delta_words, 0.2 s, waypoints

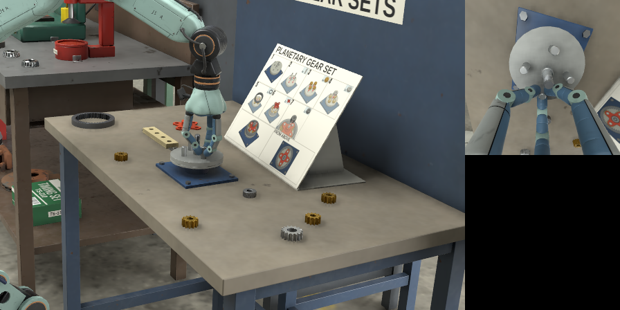R -39 546 1672, 0 100 -1, 98 0 22, 7, tips 0 -12 146, 10 6 146, -9 5 146. Base. Camera 619, 2 32 95, 100 -5 0

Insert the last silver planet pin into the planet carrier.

R down 5 tipaway 0 close 7t500499500i499500500m501500500
